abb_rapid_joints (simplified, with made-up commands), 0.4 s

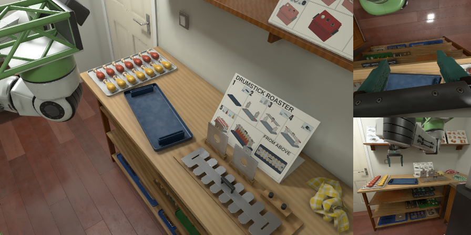R joints -140 93 77 128 -101 -98 10, 395 297 1253, 0 0 -100, 0 100 0, 94. Torso joints 593. Base. Camera 190 -699 1905, 46 56 -68, 77 -63 0
MoveAbsJ [-139.9,93.2,76.9,128.4,-100.7,-98.2,10.2], v10, fine, tool0;
g_MoveTo 94.0;
Set_torso [593.0];
Set_base [0.0,0.0,0.0];

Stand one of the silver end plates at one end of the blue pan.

MoveAbsJ [-133.3,88.1,84.6,129.7,-92.0,-94.5,3.9], v200, fine, tool0;
g_MoveTo 86.0;
Set_base [-0.3,0.2,0.0];
